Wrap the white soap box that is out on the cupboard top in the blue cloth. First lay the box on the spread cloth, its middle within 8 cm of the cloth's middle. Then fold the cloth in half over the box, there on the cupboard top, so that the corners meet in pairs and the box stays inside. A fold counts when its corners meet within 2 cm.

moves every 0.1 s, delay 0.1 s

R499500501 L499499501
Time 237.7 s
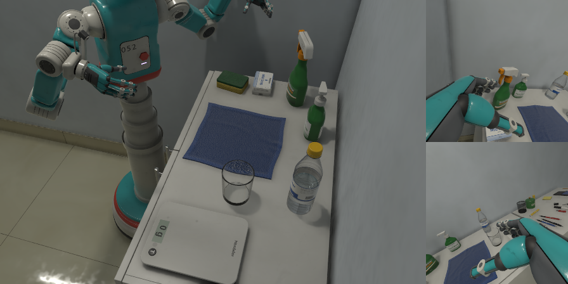C546 R455631426585533540542503409063t510492581i514569582m503570583r492570580l481569568e393664444 L538642524494541409400499506063t510508581i514431582m503430583r492430580l481431568e495674562

Lt500501500i500498500
Lt500505498i500493497m500496498r500498499
Lt500511494i500488493m500490494r500493496l500496498
Lt499514491i500482488m500487492r500487492l499492494
Lt500513491i500488492m500488492r500486491l498488489
Lt500508493i500491493m500490493l498488488
Li500494494r500493495
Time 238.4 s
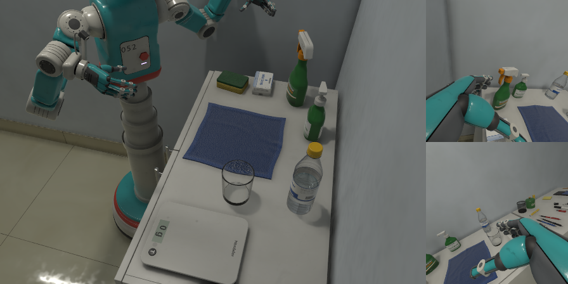C546 R455631426585533540542503409063t510492581i514569582m503570583r492570580l481569568e393664444 L538642524494541409400499506063t509521574i514416575m503418575r492419574l481425563e495674562

Li500495495
Li500497496r500498498
Li500498497
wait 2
Rr500493501l500499501
Ri501500500m501500500r500472496l501484505
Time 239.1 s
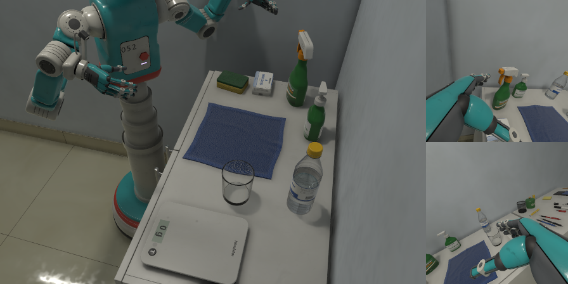C546 R455631426585533540542503409063t510492581i514569582m503570583r492570580l481569568e393664444 L538642524494541409400499506063t510525570i514413572m503412571r492412568l480417555e495674562

Ri502500500r501460481l504464497
Rm501500500r502465465l505459479
Rm501500500r502482467l504472470
Rr501496480l501491475
Rl500500488
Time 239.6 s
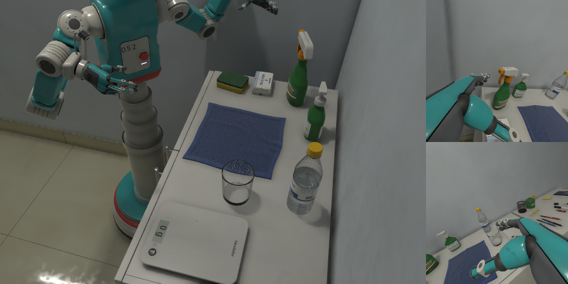C546 R455631426585533540542503409063t510492581i516569582m504570583r494526547l486525548e393664444 L538642524494541409400499506063t510525570i514412571m503412571r492412568l480417555e495674562

Rl500501495
hold
Li500499498
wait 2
L497506488498503496500t500498502i500509505m500505504r500505504l501504505
L495514474497505493500t500496504i500510506
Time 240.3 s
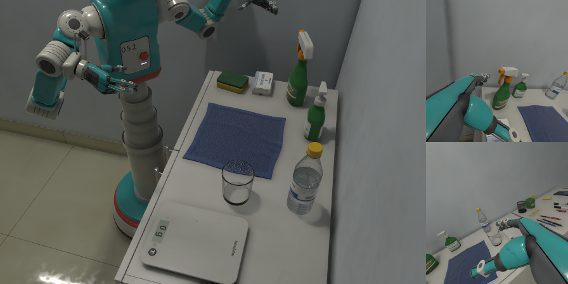C546 R455631426585533540542503409063t510492581i516569582m504570583r494527544l486526540e393664444 L538643524494541409400500507063t510525570i513413572m503412571r492412568l480417555e495674562

L494520464496507490500i501508505m500505504r500505504l501504505
L494522460494508487500t500497503i501502501m500506504r500505504l501504504
L493523458493509486500t500498501i500499498r500505503
L493524457494509485500t500498501i500498498
L494525459495508485500t500497502i500498498r500502501
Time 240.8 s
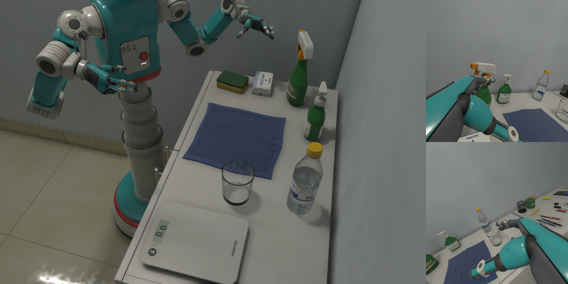C546 R455631426585533540542503409063t510492581i516569582m504570583r494527544l486526540e393664444 L535654503488534406404522520063t510520574i514424579m503421577r492420575l481424562e487685550

R499499501 L495526461495508484500t500496503i500498498e483509482
L496528462496507483500t501497502i500497498e488503496
L497530465498505483500t500499501e495500503
L500530473503501485500e501498506
L502529482508497487500e504497508
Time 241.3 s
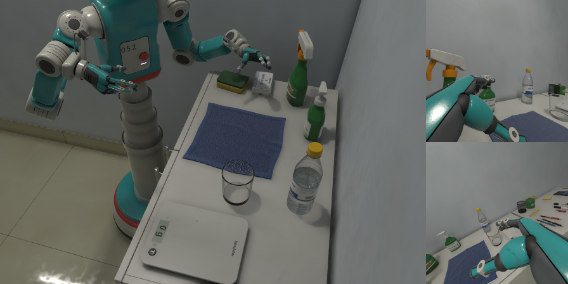C546 R455631426585533540542503409063t510492581i516569582m504570583r494527544l486526540e393664444 L532669482487531406418550528063t510516577i514424579m503421578r492421575l481424562e480689543

L504523495513494492500e503497508
L505516506515492497500i500498498
L506509513515491500500i500498498
L507506517516491502500i500498498
L507504520516492504500
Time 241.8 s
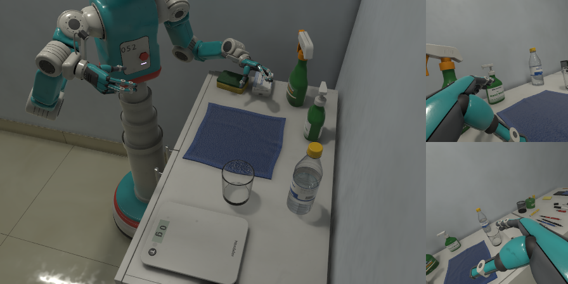C546 R455630426585533540542503409063t510492581i516569582m504570583r494527544l486526540e393663444 L535679483501554416419551531063t510517577i513424579m503421578r492421575l481424562e480688547

L507503522516492505500
L508501524516492505500
L508500525515492505500
L508499526515492505500
L508498527516492505500i501498498
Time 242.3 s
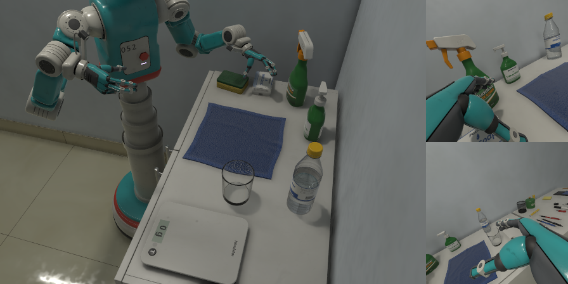C546 R455630426585533540542503409063t510492581i516569582m504570583r494527544l486526540e393664444 L540681495507576435411534531063t510517577i513424579m503421578r492421575l481424562e483686550

L508498528516493506500i501498498
L508498529515494507500i500498498
L508498529514494506500i500498498
L507497526512495505500i500498498
L504498516507497503500i500498498
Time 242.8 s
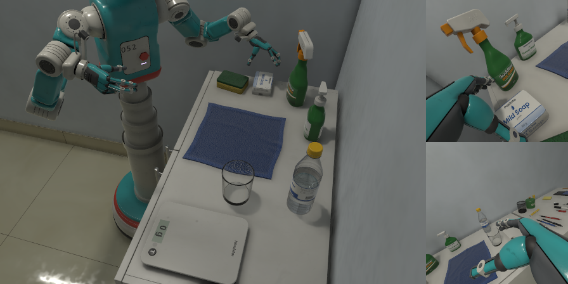C546 R455630426585533540542503409063t510492581i516569582m504570583r494527544l486526540e393664444 L545680510505591460405517526063t510517577i514424579m503421578r492421575l481424562e490680557

Li500498498
Li500498498
Li500498498
Li500497498
Li500497498
L499499501
hold
L498499501
hold
L499499501
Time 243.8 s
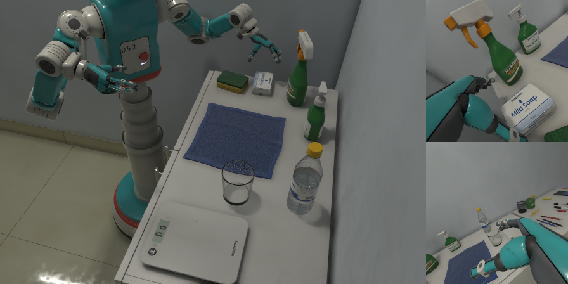C546 R455630426585533540542503409063t510492581i516569582m504570583r494527544l486526540e393664444 L545680513504593463404514525063t510517577i513424579m503421578r492421575l481424562e491678559

hold
L500507499t500496501i500502500r500503502l500502502
L501519495500499500500m500503502
L501528493t500497501
L501530492501499500500i501499499
L500527493i501498498
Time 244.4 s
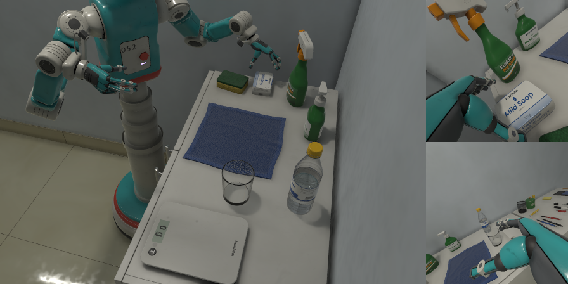C546 R455630426585533540542503409063t510492581i516569582m504570583r494527544l486526540e393664444 L546687511504593464404514525063t510513578i513427581m503423579r492424577l481426564e488680557

L500522495
L500514498
hold
L499501501
hold
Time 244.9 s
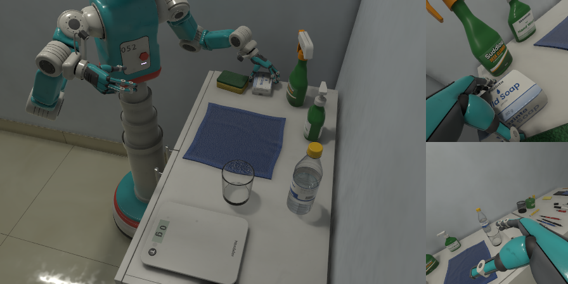C546 R455630426585533540542503409063t510492581i516569582m504570583r494527544l486526540e393663444 L546697509504593464404514524063t510513578i514428581m503424580r492424577l481426564e485683555

Li500498498
Lt500496503i500508502m500505503r500505503l500508505
Li500508502
Lt500495502i500504501m500505502r500505503
Lt500498501i500498500m500506501r500506501l500502501
Lm500506500r500506500
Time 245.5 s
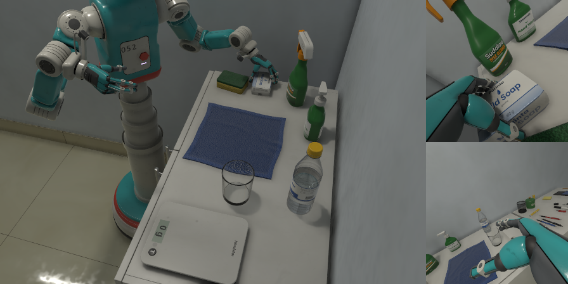C546 R455630426585533540542503409063t510492581i516569582m504570583r494527544l486526540e393664444 L546697509504593464404514524063t510512579i514433583m503429582r492429580l481433569e485683555

Lm500505500l500496498
Lm500505500r500505500
Li500499499m500506500r500505500
Li500499500r500505500
Lt500492502i500501500m500501500r500501500l500501501
Lt500482504i500506502m500502500r500501500l500502501
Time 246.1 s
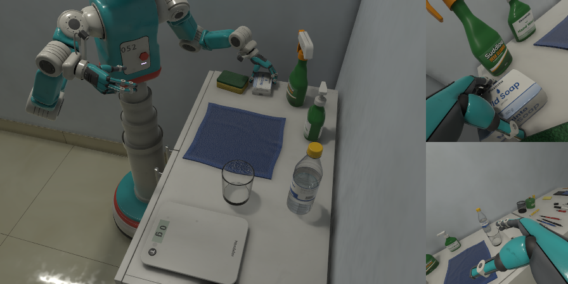C546 R455630426585533540542503409063t510492581i516569582m504570583r494527544l486526540e393664444 L546697509504593464404514524063t510512580i514430582m503437582r492437580l481430566e485683555

Lt500474504i499511503m500505500r500503500
Lt500477503i499511503m500509500r500505501
Lt499477501i499515502m500513499r500507501
Lt499479501i500516503l500499499
Lm501513499r501506500
Lt498479501i500513502
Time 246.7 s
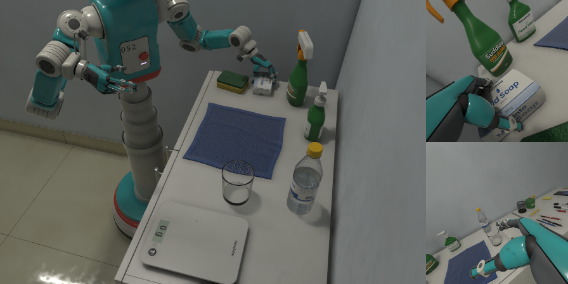C546 R455631426585533540542503409063t510492581i516569582m504570583r494527544l486526540e393664444 L546696509505593464404514524059t511504582i514433583m502437583r491437581l481431567e485683555

hold
hold
R497500503505503500500t500514501i500486501m500488500 L498488495
R494500504511505501500 L497476489500502500500
R493501505515507502500t500513500i500488500m500488500 L495472481499508500500
R493501506517507502500t500509500i500492500m500490500 L492474473499515500500
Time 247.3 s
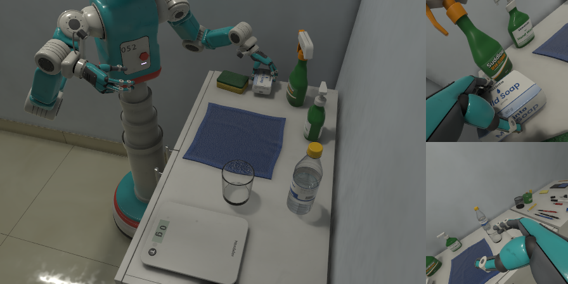C546 R454631427587530539537513408045t510504583i516557583m504560583r494527544l486526540e392663445 L545690505504593464405514526058t510504582i514434583m503437583r492437580l481430566e488683554

R493501506517508501500t500511499i499495499m500492499r500500499l500500499 L489477464500518500500
R494501506517508501500t500504500i500496500m500496500r499500500 L488479457500519500500
R494501505517508502500t501516497i499493499m500493499r500500499 L486482452500519500500
R495501505517507502500t500498500i500499500m500499500r500500501 L485486450500518500500t500479502i499511502r500507500l500499500
R495501506517507501500i500501500 L485489449499518500500
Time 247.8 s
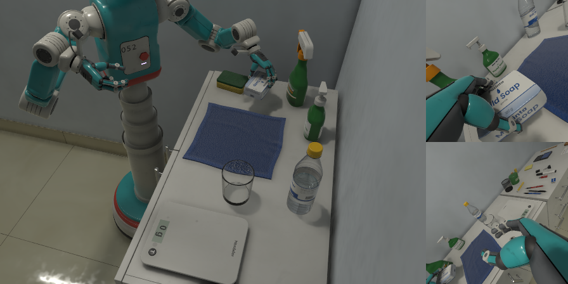C546 R451631429592520534523543413022t510517581i515549583m504549582r493527543l486526539e389662445 L539680483492593465418514556058t509504582i514434583m503437583r492437580l481430566e503678547

R496501506516508501500 L484491449499518500500
R496501506516508502500 L483493448499518500500l500502501
R496502506517507502500e503498498 L484495448500519500500
R497502506517507501500 L484498450499520500500
R498501506517508501500 L483500453499520500500
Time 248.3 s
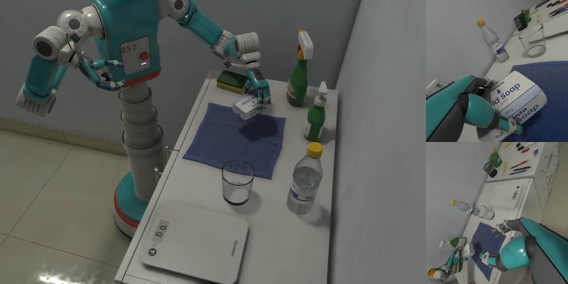C546 R450632431596513526511568428029t510511582i515551583m504550582r493527544l486526539e389660444 L530677456480593470441513580059t509505582i514434583m502437583r491438580l481431567e513674528

R498501506517508502500 L483502457499519500500t501479502i499511502l500499499
R499501505517507502500 L485504462499519500500
R500501506517507501500e499494498 L487506468499520500500
R500502506517508502500e495492498 L488507473500520500500
R500502506516508502500e497493498 L489509480500520500500
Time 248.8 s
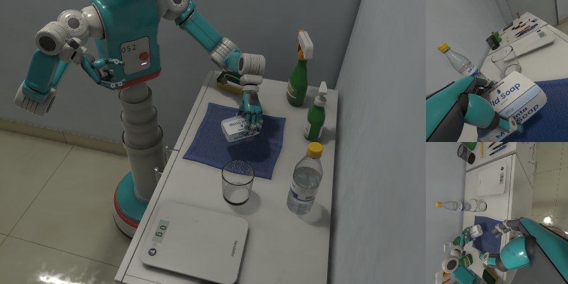C546 R450633434598508516500588452030t510511582i515551583m504550582r493527544l486526539e389658443 L522679436471593478474514595060t510505582i514434583m502437583r491438580l481430566e513670509

R501502505517507501500 L490510485499519500500
R502502505517507501500 L492511491499519500500
R502502506517508502500 L493512495500519500500
R503501506517508502500e502494497 L495513499500519500500
R503501506516507502500e500492497 L496514502500518500500t499480502m501511499r502506501
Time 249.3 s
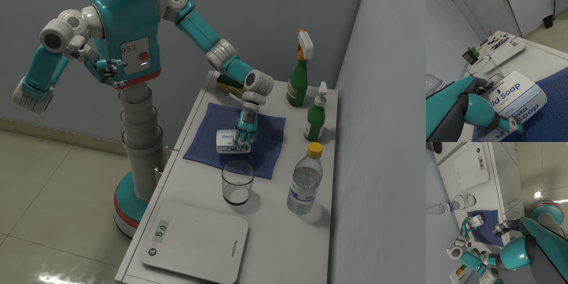C546 R451634436600508504493598482030t510511582i515551583m504550582r493527544l486526539e389655442 L517686429465593490509514599060t510505582i514434583m502437583r491438580l481430566e510665498

R504502505516507502500e502494497 L497514505499513500500
R504502505517508501500e504498498 L497515507499508499500
R504501505516507501500 L498514507
R504501505513506501500 L498511506r500505500
R503501503508504501500 L498505504
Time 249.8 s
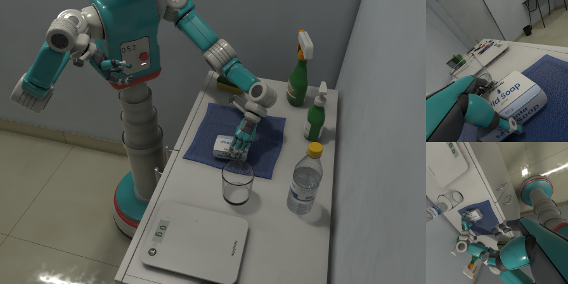C546 R453635437599511493490599513030t510511582i515551583m504550582r493527544l486526539e389653441 L517694431464593496526514596060t510505582i514434583m503437583r492438581l481430566e509662495

hold
L499499502501500500500
hold
L498499503500500500500
L498499503
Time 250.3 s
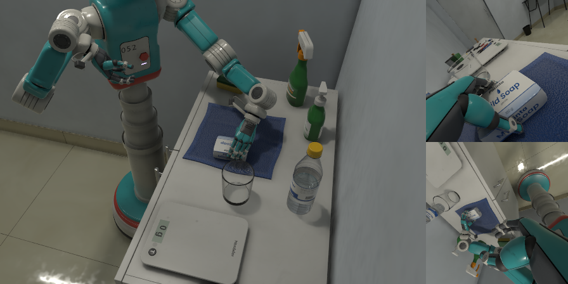C546 R454636437599512491490598518030t510511582i515551583m504550582r493527544l486526539e390653440 L517695431464593496525514596060t510505582i514434583m503437583r492438581l481430566e508662494

hold
hold
hold
R499499502
R499499503
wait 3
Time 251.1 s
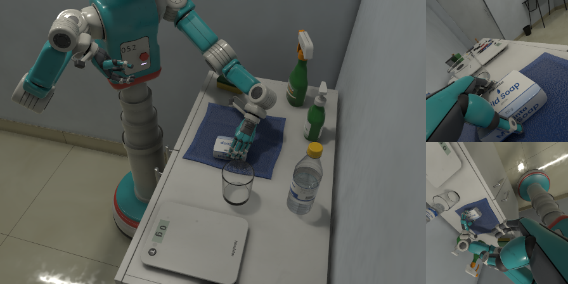C546 R454636438599512491490598518030t510511582i515551583m504550582r493527544l486526539e390652440 L516695431464593496525514596060t510505582i514434583m503437583r492438581l481430566e508663495

R503502504505503501500 Lt499490502i499506501m500506500r501503500
R507506508510506503500 Lt499500500i500501500m500501500r500500501
R510508510513508504500 Lt500502499i500498499m500498500r500498500l500498499
R511509511514510505500 Lt500503499i500496498m500496500r500496500l500496497
R511510512515510505500 Lt500505497i500492496m500489497r500490497l500493495
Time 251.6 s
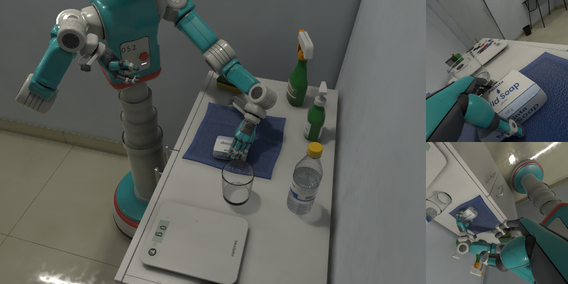C546 R457639440597518484488594533030t510511582i515551583m504550582r493527544l486526539e393653440 L517695431464593496525514596063t510508581i514432582m502436583r491436581l481429566e508663495

R511511513515510505500 L499498502t500506497l500497498
R512512513515509505500 L501490503t500503498i500497499m500493498l500501501
R512513514515509505500 L503481504l500504503
R513513515515510505500 L506478507499500497500t500499501
R513514515515510505500 L509479510498500493500m500501500
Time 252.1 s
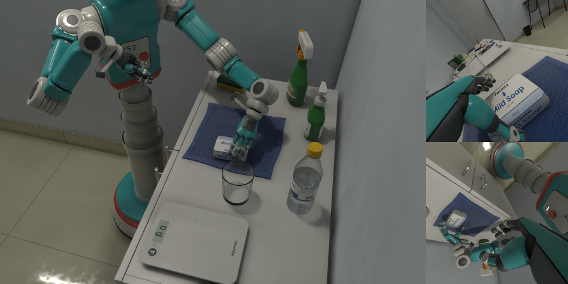C546 R464646446591532474489579560030t510511582i515551583m504550582r493527544l486526539e400654439 L518690432464593496526514596063t510513578i514426580m502425581r491426578l481427565e509662495

R514515516515510505500 L511483512498500490500
R514515517515510505500 L513487514497500487500
R514516518515510505500 L514492517496500485500
R515517519515509504500 L514494519496500484500
R515519520515509505500 L515497522497499484500
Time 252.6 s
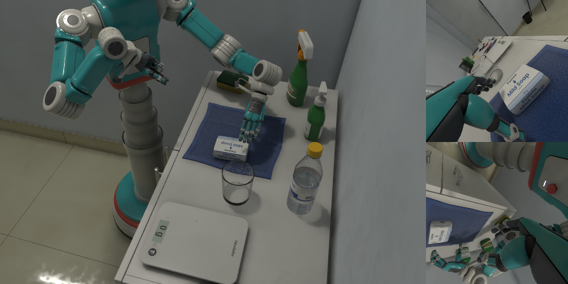C546 R472655454582548469496559581030t510511582i515551583m504550582r493527544l486526539e408658440 L526684438486598490529514595063t510512579i514427580m502426581r491426578l481428565e514663503

R515520520515510505500 L516499523496499485500
R516520521515510505500 L517501525496500485500
R517521522514510505500 L517503526496500485500
R517522523514510505500 L517504527496499485500
R517523523515510505500 L516505528496498485500
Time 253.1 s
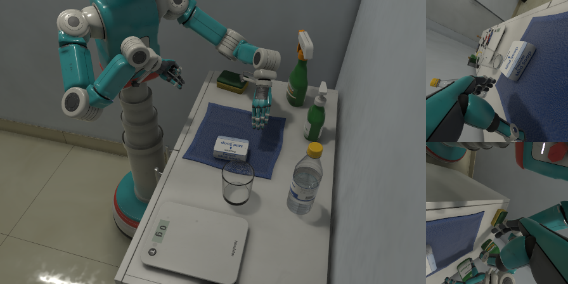C546 R481666465572563470508535593030t510511582i515551583m504550582r493527544l486526539e417666444 L537684450514597482531513594063t510512579i514427580m502426581r491426578l481428565e518667517

R517524524515510505500 L515505528496498484500
R518525525515510505500e511513514 L514505527496499484500
R518526526515509505500e511512515 L513505525496499485500
R518526526514509504500e511514519 L511504522496498485500
R516523524512508504500 L509501518496498486500
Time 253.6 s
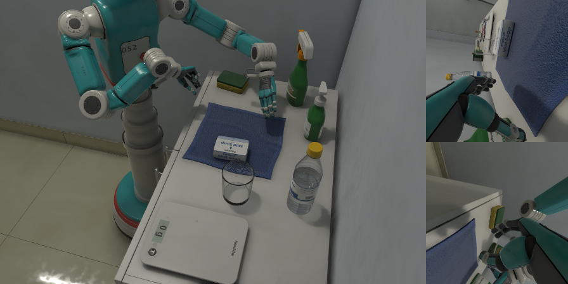C546 R491680478560576477524510597030t510511582i515551583m504550582r493527544l486526539e424674453 L546687464540588475532512594063t510512579i514427580m502426581r491426578l481428565e518668534

R512519520510507503500 L506500514496498488500
R506511512506504502500 L503499508498499493500
L500499503
R499500500
hold
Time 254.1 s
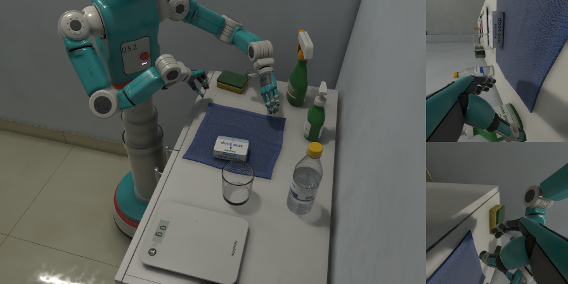C546 R496687485556581482531499595030t510511582i515551583m504550582r493527544l486526539e427678460 L549687469553580472532511594063t510512579i514427580m502426581r491426578l481428565e516668542

hold
Lm501500500
Lt500498501i501502501m501501501r500514502l501505503
Lt500497502i502503502m501502502r501536494l502525505
Lt500496502i502504502m501503502r502545474l504543492
Lm501503501r502532466l504540474
Lr501514473l502523472
